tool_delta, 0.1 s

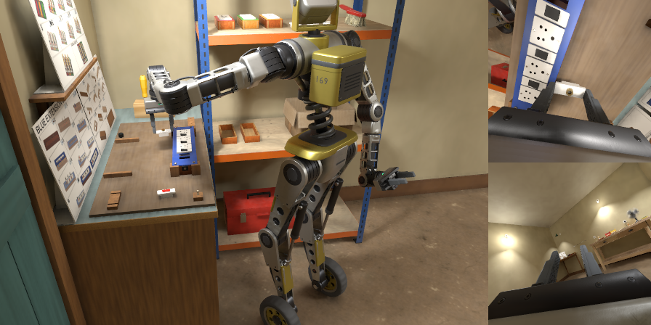R 610 723 1231, 43 -49 -76, -78 22 -59, 40. L -310 560 1328, 0 100 0, -95 0 -31, 54. Base. Camera 1504, 0 47 88, 100 1 0

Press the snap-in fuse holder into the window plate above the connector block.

R500500500 L550485495502506506490 B500500500
